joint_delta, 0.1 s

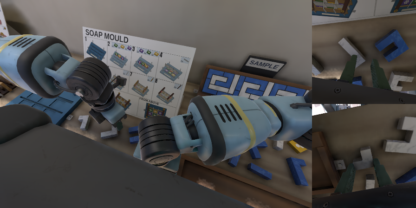R joints 110 0 -99 120 81 -85 118, 258 54 888, 0 0 -100, -6 100 0, 39. L joints 126 62 -107 143 -94 81 61, 321 234 929, 1 -1 -100, -33 -94 1, 30. Torso joints 426. Base. Head 21 53. Camera 173 26 1326, 56 22 -80, 36 -93 0

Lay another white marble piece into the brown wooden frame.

R500500500501500500501490 B500500500
